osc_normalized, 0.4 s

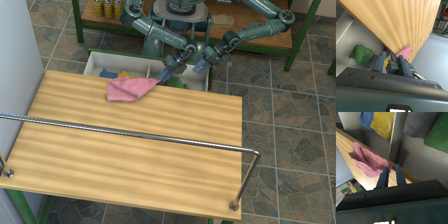R 456 -38 824, 29 -54 -79, -37 70 -61, 19. L 447 123 898, 42 -61 -67, 38 -55 74, 34. Base. Camera 1728 38 2210, -61 -1 -79, -11 99 7

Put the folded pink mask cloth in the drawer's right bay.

[-0.020, 0.029, 0.074, 0.115, 0.051, -0.049, 0.50, 0.000, 0.000, 0.000, 0.000, 0.000, 0.000, 0.37, 0.000, 0.000, 0.000]
